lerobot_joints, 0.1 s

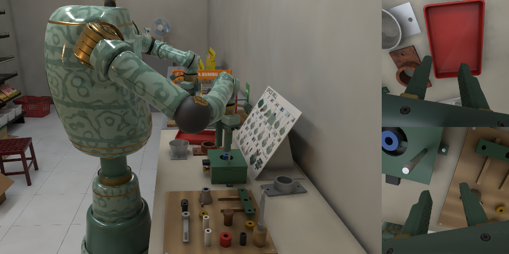R joints 60 30 -75 106 100 -116 -100, 400 -107 986, 0 1 -100, 48 -88 -1, 38. L joints 35 75 -53 130 97 -99 52, 307 330 999, 1 0 -100, 49 87 0, 36. Torso joints 453. Base. Camera 242 -1132 1431, 4 94 -34, 100 -4 0
{"right_j1.pos": 59.7, "right_j2.pos": 29.8, "right_j3.pos": -75.2, "right_j4.pos": 105.7, "right_j5.pos": 100.5, "right_j6.pos": -115.6, "right_j7.pos": -99.6, "right_grip.pos": 35, "left_j1.pos": 34.7, "left_j2.pos": 74.9, "left_j3.pos": -53.3, "left_j4.pos": 129.6, "left_j5.pos": 97.3, "left_j6.pos": -99.4, "left_j7.pos": 52.4, "left_grip.pos": 32, "t1.pos": 452.5, "forward.pos": 0.0, "left.pos": 0.0, "turn_left.pos": 0.0}

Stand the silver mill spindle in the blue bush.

{"right_j1.pos": 59.4, "right_j2.pos": 37.9, "right_j3.pos": -72.5, "right_j4.pos": 107.4, "right_j5.pos": 101.9, "right_j6.pos": -114.4, "right_j7.pos": -101.6, "right_grip.pos": 35, "left_j1.pos": 34.8, "left_j2.pos": 74.9, "left_j3.pos": -53.3, "left_j4.pos": 129.7, "left_j5.pos": 97.5, "left_j6.pos": -99.7, "left_j7.pos": 52.6, "left_grip.pos": 32, "t1.pos": 451.7, "forward.pos": -0.1, "left.pos": 0.0, "turn_left.pos": 0.0}
